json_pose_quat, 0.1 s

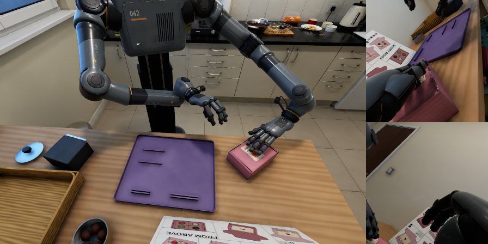R 490 159 1017, 74 24 -63, 60 19 78, 51, tips 17 13 124, 27 81 125, 6 81 125, -13 40 66. L 564 356 897, 9 -18 -98, -30 93 -20, 29, tips 58 -103 74, 33 -143 96, 6 -153 101, -22 -144 97. Camera 884 -88 1481, -66 18 -73, 27 96 -1
{"right": {"position": [0.490, 0.159, 1.017], "rotation": [0.251, 0.530, 0.731, 0.349], "gripper": 0.051, "thumb": [0.017, 0.013, 0.124], "index": [0.027, 0.081, 0.125], "middle": [0.006, 0.081, 0.125], "ring": [-0.013, 0.040, 0.066]}, "left": {"position": [0.564, 0.356, 0.897], "rotation": [0.030, -0.158, 0.982, -0.099], "gripper": 0.029, "thumb": [0.058, -0.103, 0.074], "index": [0.033, -0.143, 0.096], "middle": [0.006, -0.153, 0.101], "ring": [-0.022, -0.144, 0.097]}}

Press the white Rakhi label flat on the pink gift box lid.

{"right": {"position": [0.490, 0.159, 1.016], "gripper": 0.052, "thumb": [0.017, 0.012, 0.124]}, "left": {"position": [0.566, 0.358, 0.884], "rotation": [0.030, -0.163, 0.981, -0.099], "gripper": 0.028, "index": [0.033, -0.142, 0.097]}}
